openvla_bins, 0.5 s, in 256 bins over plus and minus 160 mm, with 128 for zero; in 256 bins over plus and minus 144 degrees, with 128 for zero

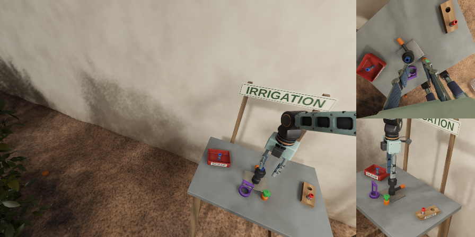R 413 228 710, 2 80 61, 71 42 -57, 44. Base. Camera 1555, 0 -79 -61

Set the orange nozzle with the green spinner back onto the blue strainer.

132 190 127 128 128 128 87 128 128 128
